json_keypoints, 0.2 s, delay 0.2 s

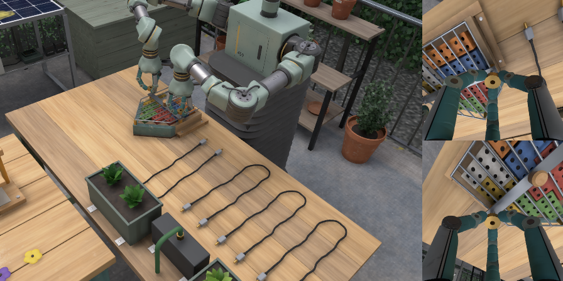R 427 -222 111, 0 0 -100, 97 26 0, 22, tips 0 -19 146, 16 9 146, -17 10 146. L 427 -32 110, 0 1 -100, -8 100 1, 22, tips 0 19 146, 17 -9 146, -17 -9 146. Base. Camera 1223 887 1053, -55 -51 -67, -73 68 8
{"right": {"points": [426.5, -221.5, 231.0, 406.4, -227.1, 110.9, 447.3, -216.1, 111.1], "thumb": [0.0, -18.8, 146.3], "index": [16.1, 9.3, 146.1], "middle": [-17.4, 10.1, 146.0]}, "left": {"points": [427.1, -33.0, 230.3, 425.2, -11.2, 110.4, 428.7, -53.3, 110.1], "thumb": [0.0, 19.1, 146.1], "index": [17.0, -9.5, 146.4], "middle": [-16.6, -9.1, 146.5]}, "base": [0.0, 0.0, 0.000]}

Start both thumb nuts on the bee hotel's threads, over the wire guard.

{"right": {"points": [425.5, -220.1, 218.5, 412.6, -223.7, 98.5, 439.2, -216.6, 98.5], "thumb": [0.0, -10.5, 142.8], "index": [5.9, 3.0, 140.9], "middle": [-7.2, 4.6, 141.5]}, "left": {"points": [426.2, -32.6, 218.0, 425.0, -18.2, 98.1, 427.3, -45.6, 98.0], "thumb": [0.0, 11.0, 142.6], "index": [5.6, -3.3, 141.1], "middle": [-5.2, -2.9, 141.1]}}
